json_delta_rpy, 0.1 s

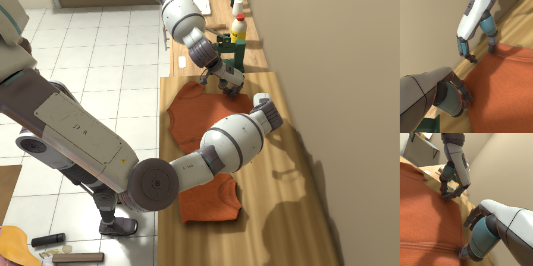R 726 8 32, 16 21 -96, 22 95 24, 50, tips 21 23 153, 30 93 155, 6 93 155. L 622 148 30, -1 20 -98, -100 8 2, 0, tips 20 -55 150, 32 -64 153, 5 -62 153. Base. Camera 438 -731 922, 4 60 -80, 100 -7 0

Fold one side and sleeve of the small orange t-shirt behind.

{"right": {"grip": 0.44}, "left": {"position": {"x": 0.9, "y": -0.2, "z": -1.7}, "thumb": {"thumb_x": -0.4, "thumb_y": 3.0, "thumb_z": 1.5}, "index": {"index_x": -0.1, "index_y": -2.4, "index_z": 1.0}}}
